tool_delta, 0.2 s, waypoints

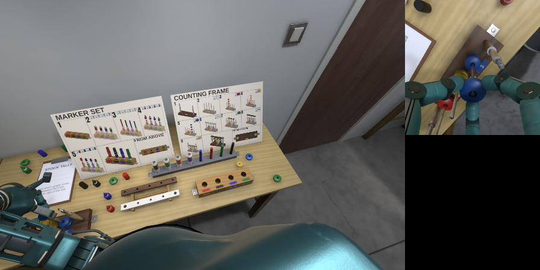R -499 591 146, 0 100 0, 36 0 -93, 28, tips 0 -22 152, 19 11 152, -20 12 151. Base. Head -35 52. Camera 1526, 0 79 62, 100 0 0

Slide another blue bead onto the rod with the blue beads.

R500500540500500500485t500507498i493495497m507493497 B500500500 E500500
